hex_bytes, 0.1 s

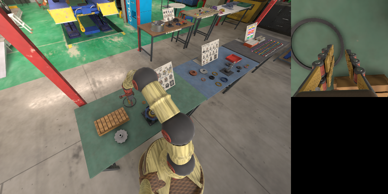R -149 871 551, 1 100 0, 52 0 -85, 26. Base. Camera 928, 0 81 59, 100 0 0

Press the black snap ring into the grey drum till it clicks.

7BE80C84F7FF7F6924CE1800800800
